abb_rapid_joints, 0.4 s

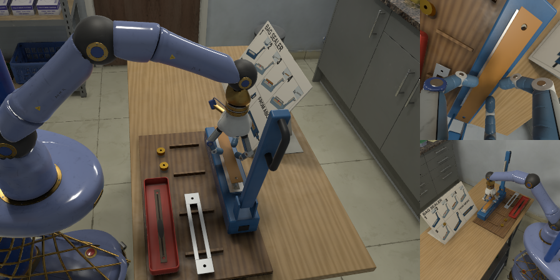R joints -21 38 1 76 -2 66 0, 570 198 112, 1 -2 -100, 92 39 0, 37, tips 0 -30 133, 21 13 132, -21 13 132. Torso joints 457. Base. Camera 619 -518 818, -11 72 -68, 97 21 7
MoveAbsJ [-21.0,38.0,1.2,75.6,-2.1,66.3,-0.4], vmax, fine, tool0;
g_MoveTo 37.2;
Set_thumb [0.0,-30.1,133.2];
Set_index [21.0,12.9,131.7];
Set_middle [-21.4,12.9,131.6];
Set_torso [456.6];
Set_base [0.0,0.0,0.0];

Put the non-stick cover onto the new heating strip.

MoveAbsJ [-21.5,38.7,0.9,74.9,-2.4,66.6,0.3], vmax, fine, tool0;
g_MoveTo 22.3;
Set_thumb [0.0,-22.0,128.8];
Set_index [21.0,7.9,130.6];
Set_middle [-21.4,7.8,130.5];
Set_base [0.1,0.0,0.0];
